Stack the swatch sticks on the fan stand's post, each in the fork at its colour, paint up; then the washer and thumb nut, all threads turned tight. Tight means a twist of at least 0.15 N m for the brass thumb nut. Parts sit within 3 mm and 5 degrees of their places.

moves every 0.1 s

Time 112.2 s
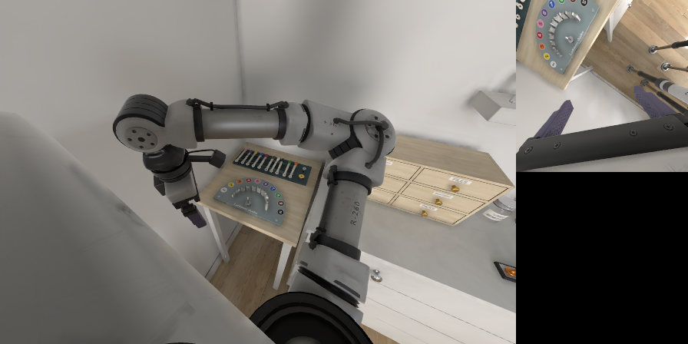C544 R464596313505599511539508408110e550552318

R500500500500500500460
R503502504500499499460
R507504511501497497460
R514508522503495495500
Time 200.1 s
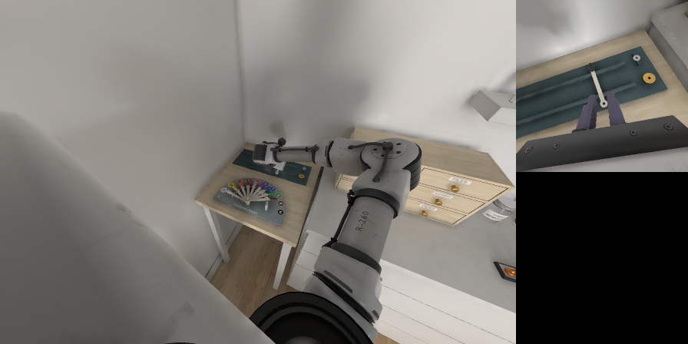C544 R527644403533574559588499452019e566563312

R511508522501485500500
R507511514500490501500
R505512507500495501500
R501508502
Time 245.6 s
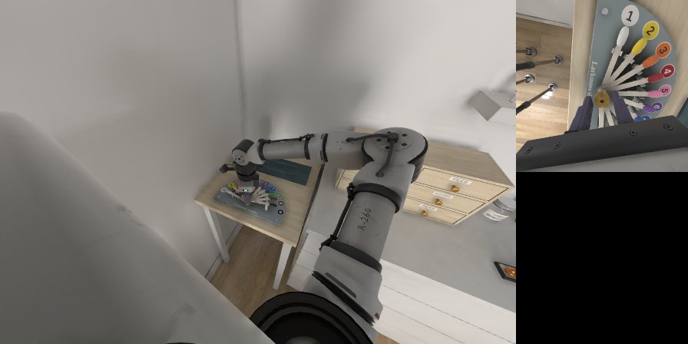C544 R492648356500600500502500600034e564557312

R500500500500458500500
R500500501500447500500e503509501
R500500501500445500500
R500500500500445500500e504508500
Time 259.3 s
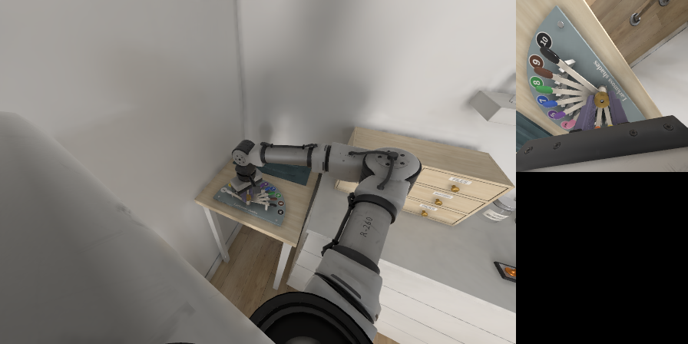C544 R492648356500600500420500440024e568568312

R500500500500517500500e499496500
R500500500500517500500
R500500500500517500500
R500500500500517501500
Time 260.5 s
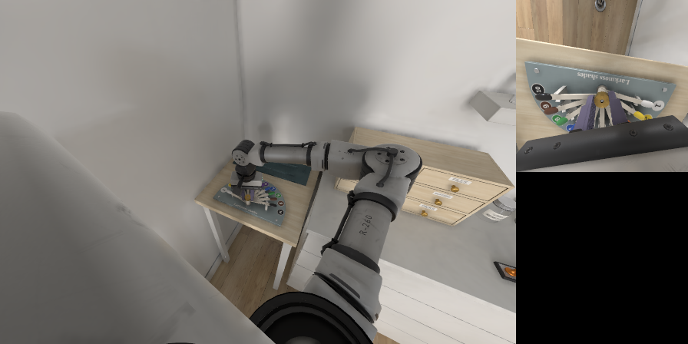C544 R492648356500600500400500509024e567566312

R500500500500517500500
R500500500500517500500
R500500501500517500500
R500500501500517501500e498496500
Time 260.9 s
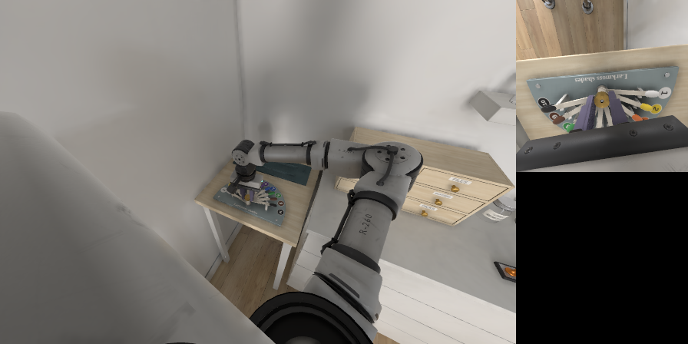C544 R492648356501600500406501533024e567565312

R500500501500517501500
R500500500500497500500
hold
hold
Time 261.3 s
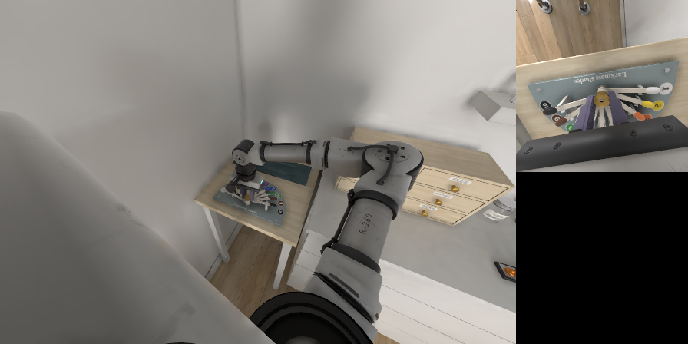C544 R492648356500600500406500535025e567565312

hold
hold
R500500500500500500512
hold
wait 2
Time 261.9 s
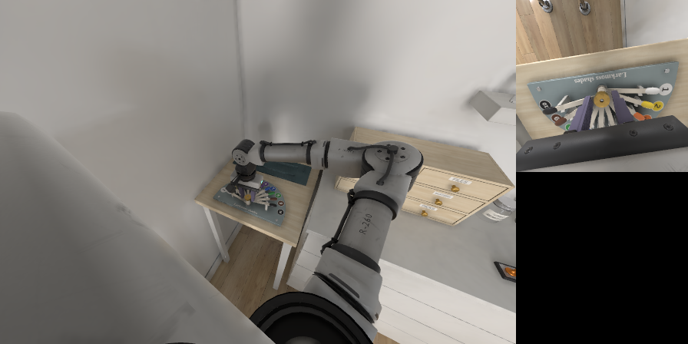C544 R492648356500600500406500535036e567565312

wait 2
R500499500
R500494500
R500487499
R499478499
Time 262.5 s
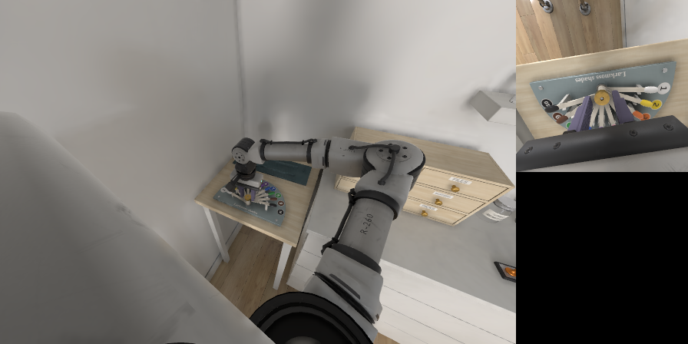C544 R492645356500600500406500535036e567563312

R499471498500500500524
R498466495
R496465490
R494468487e502492495
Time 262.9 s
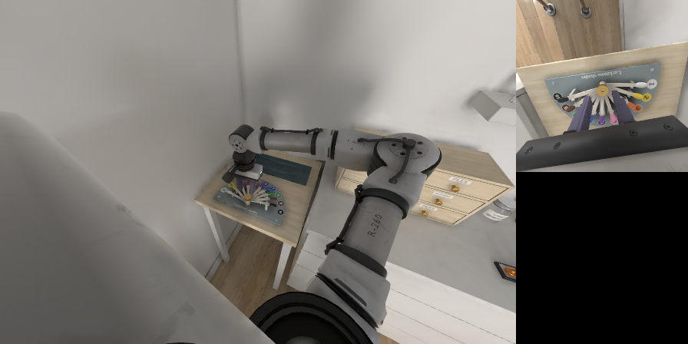C544 R491632354500600500406500535037e568558309

R493472487e503498497
R495480490
R497487493
hold
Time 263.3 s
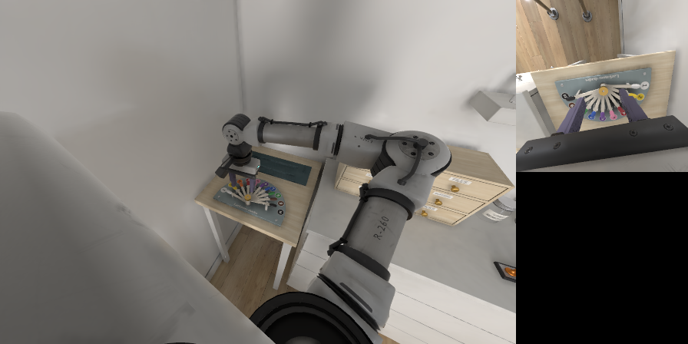C544 R489623350500600500406500535060e568557308

R499498499
hold
hold
hold
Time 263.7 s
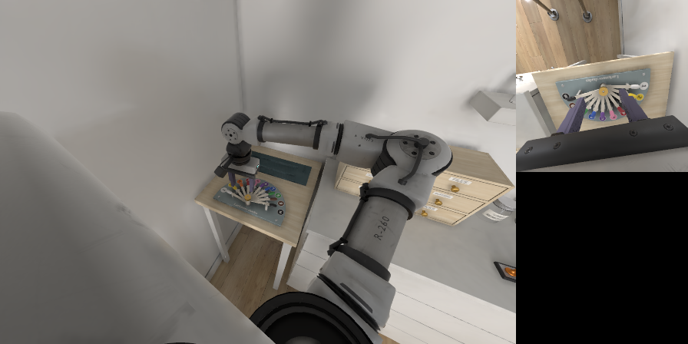C544 R489623349500600500406500535060e568556308

hold
hold
hold
hold
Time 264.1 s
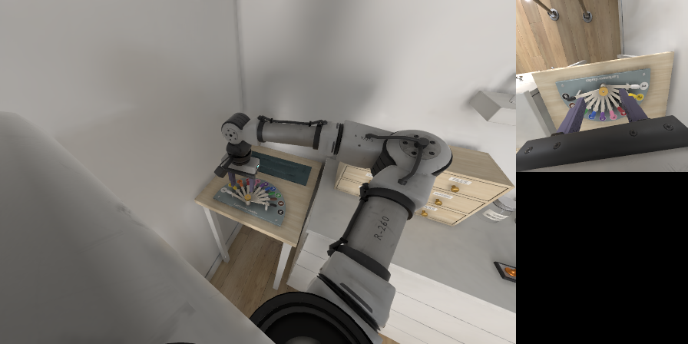C544 R489623349500600500406500535060e568556308

done
